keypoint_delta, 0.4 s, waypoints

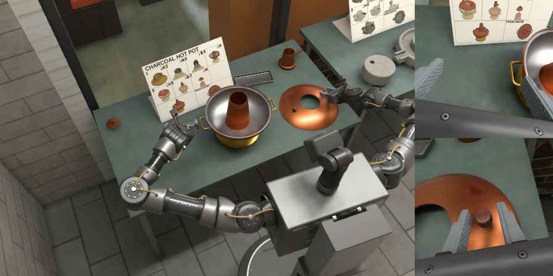R 525 1572 1312, -43 59 69, 85 0 53, 38. L -169 1363 985, -9 63 77, 99 0 11, 110. Base. Camera 1623, -4 83 55, 100 4 0

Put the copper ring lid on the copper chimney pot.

R500500500532500520469500480 L500500500 B500500500
